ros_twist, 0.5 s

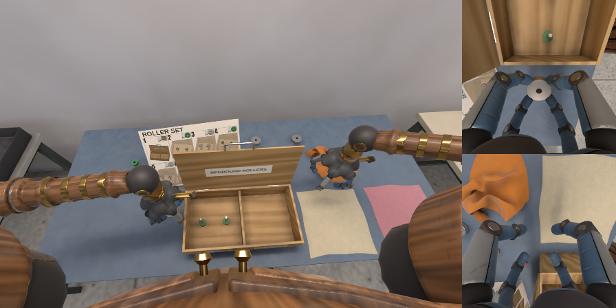R 430 -432 143, 0 0 -100, -71 71 0, 76, tips 0 -47 179, 48 0 179, 0 48 179, -48 0 179. L 334 213 150, 0 0 -100, -71 -70 0, 47, tips 0 34 179, 33 0 179, 0 -33 178, -33 1 180. Base. Camera 102 -6 924, 52 -3 -86, -7 -100 0

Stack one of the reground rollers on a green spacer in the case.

right_twist: {linear: {x: 0.203, y: -0.001, z: -0.011}, angular: {x: 0.00, y: 0.00, z: 0.00}}
right_gripper: {position: 0.076}
right_thumb: {thumb_x: 0.000, thumb_y: 0.000, thumb_z: 0.000}
right_index: {index_x: 0.000, index_y: 0.000, index_z: 0.000}
right_middle: {middle_x: 0.000, middle_y: 0.000, middle_z: 0.000}
right_ring: {ring_x: 0.000, ring_y: 0.000, ring_z: 0.000}
left_twist: {linear: {x: -0.013, y: -0.065, z: -0.001}, angular: {x: 0.00, y: 0.00, z: 0.00}}
left_gripper: {position: 0.033}
left_thumb: {thumb_x: 0.000, thumb_y: 0.000, thumb_z: 0.000}
left_index: {index_x: 0.000, index_y: 0.000, index_z: 0.000}
left_middle: {middle_x: 0.001, middle_y: -0.002, middle_z: 0.000}
left_ring: {ring_x: 0.002, ring_y: 0.001, ring_z: -0.002}
cmd_vel: {linear: {x: 0.000, y: 0.000}, angular: {z: 0.000}}
